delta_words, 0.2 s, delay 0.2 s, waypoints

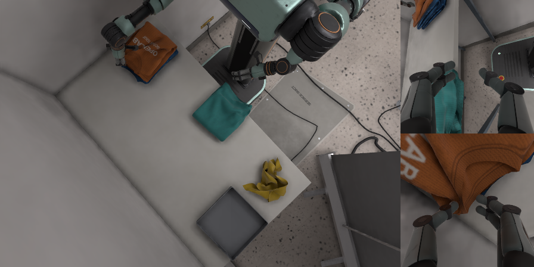R -356 1249 486, -15 99 3, 4 4 -100, 32, tips 0 -25 145, 12 24 147, -12 24 147. L 183 1277 414, -73 68 7, 62 62 49, 43, tips 0 31 146, 12 -30 147, -12 -30 146. Base. Camera 1322, 0 99 10, 100 0 0

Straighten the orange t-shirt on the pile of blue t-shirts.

R up 4 tipaway 0 close 1t500500500i500500500m500500500 L right 0 tipaway 0 open 1t500500500i500500500m500499501 B500500500
